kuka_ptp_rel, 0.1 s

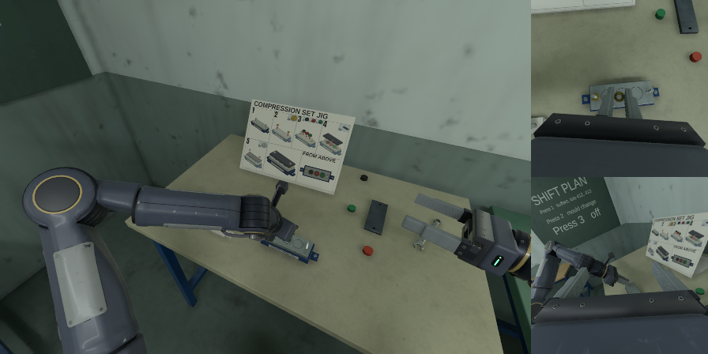R joints 36 -16 -10 121 68 87 78, 340 -257 330, 62 78 -7, 73 -62 -29, 110. L joints 14 47 63 114 90 -51 60, 467 -32 101, 49 -33 -81, -56 -83 0, 17. Torso joints 443. Base. Camera 56 4 645, 76 4 -65, 5 -100 0

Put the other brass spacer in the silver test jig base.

L: PTP_REL {A1 -3.41, A2 1.75, A3 -0.56, A4 -1.27, A5 -0.78, A6 -1.36, A7 1.65}
L: GRIP(11.2)
